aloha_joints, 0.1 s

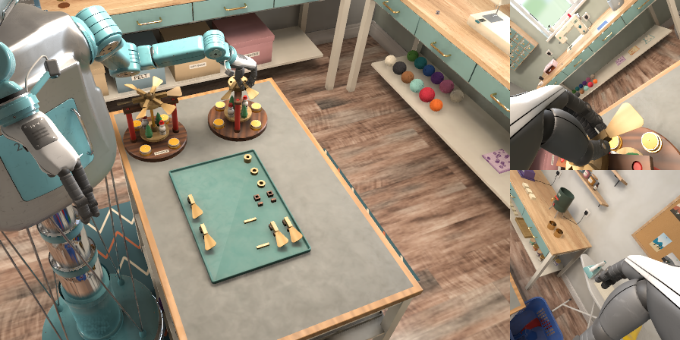R joints 112 29 -68 102 78 -109 73, 440 -115 614, 0 0 -100, 100 -8 0, 96, tips 15 -12 123, 21 106 124, 4 106 125. L joints -34 25 63 103 22 -68 32, 106 710 197, 0 5 -100, -25 -97 -5, 8, tips 15 -35 124, 24 -58 126, 6 -58 125. Torso joints 559. Base. Camera 966 -324 1208, -42 54 -73, 76 65 4
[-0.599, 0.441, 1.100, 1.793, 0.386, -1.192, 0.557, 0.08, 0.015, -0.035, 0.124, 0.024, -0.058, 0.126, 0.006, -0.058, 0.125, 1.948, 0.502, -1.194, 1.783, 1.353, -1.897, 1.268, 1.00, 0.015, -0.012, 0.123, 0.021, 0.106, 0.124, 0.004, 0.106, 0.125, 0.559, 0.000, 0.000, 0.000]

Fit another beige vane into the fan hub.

[-0.687, 0.446, 1.114, 1.790, 0.544, -1.101, 0.405, 0.00, 0.014, -0.042, 0.122, 0.023, -0.055, 0.125, 0.007, -0.054, 0.124, 1.947, 0.502, -1.195, 1.783, 1.353, -1.897, 1.267, 1.00, 0.015, -0.012, 0.123, 0.021, 0.106, 0.124, 0.004, 0.106, 0.125, 0.559, 0.000, 0.000, 0.000]
